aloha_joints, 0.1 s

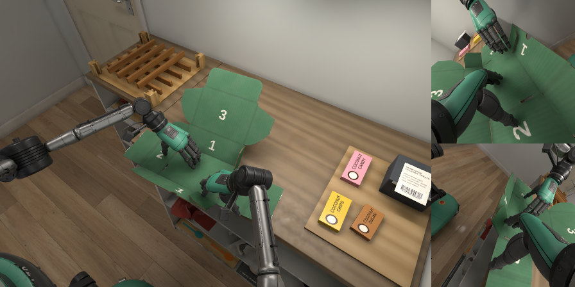R joints 60 39 -60 84 91 -73 -56, 502 -115 891, 1 -6 -100, 0 100 -6, 96, tips 15 -12 123, 20 105 124, 4 107 125, -13 107 122, -28 104 102. L joints 57 26 -49 67 84 -73 -61, 563 97 876, 1 -2 -100, -12 99 -2, 96, tips 15 13 123, 21 -106 124, 5 -97 125, -13 -107 122, -28 -103 103. Torso joints 292. Base. Camera 220 -337 1610, 49 39 -78, 57 -82 -5
[0.997, 0.462, -0.860, 1.161, 1.460, -1.279, -1.057, 1.00, 0.015, 0.013, 0.123, 0.021, -0.106, 0.124, 0.005, -0.097, 0.125, -0.013, -0.107, 0.122, -0.028, -0.103, 0.103, 1.045, 0.688, -1.053, 1.474, 1.583, -1.267, -0.982, 1.00, 0.015, -0.012, 0.123, 0.020, 0.105, 0.124, 0.004, 0.107, 0.125, -0.013, 0.107, 0.122, -0.028, 0.104, 0.102, 0.292, 0.000, 0.000, 0.000]

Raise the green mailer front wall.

[1.004, 0.444, -0.885, 1.135, 1.440, -1.290, -1.054, 1.00, 0.015, 0.013, 0.123, 0.021, -0.106, 0.124, 0.006, -0.113, 0.125, -0.012, -0.106, 0.122, -0.028, -0.105, 0.103, 1.047, 0.685, -1.053, 1.465, 1.586, -1.272, -0.989, 1.00, 0.015, -0.012, 0.123, 0.022, 0.108, 0.123, 0.003, 0.107, 0.125, -0.013, 0.106, 0.122, -0.028, 0.104, 0.102, 0.291, 0.000, 0.000, 0.000]
